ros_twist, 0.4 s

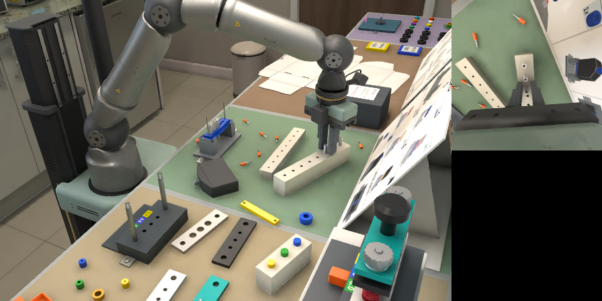R 594 126 59, 0 0 -100, 91 -41 0, 18. Camera 824 -751 623, -42 73 -54, 88 46 -6

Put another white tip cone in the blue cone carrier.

twist: {linear: {x: 0.000, y: 0.000, z: 0.000}, angular: {x: 0.00, y: 0.00, z: 0.00}}
gripper: {position: 0.004}
